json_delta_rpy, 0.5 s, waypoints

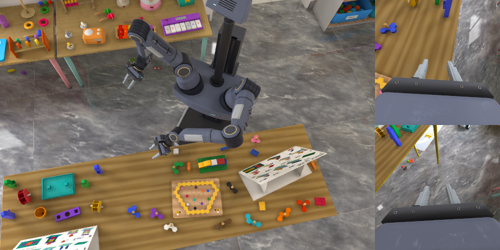R 215 -505 945, 66 -30 -68, -42 -91 0, 42. L 541 -163 913, 44 -47 -76, -73 -68 0, 48. Base. Camera 993 212 2579, -38 -15 -91, -41 91 2

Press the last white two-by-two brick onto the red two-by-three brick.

{"right": {"position": {"x": 0.1, "y": 0.7, "z": 0.4}, "rotation": {"roll": -0.2, "pitch": 0.3, "yaw": 0.0}}, "left": {"position": {"x": -0.5, "y": 0.4, "z": 0.3}}, "base": {"forward": -34.5, "left": 126.7, "turn_left": -8.3}}
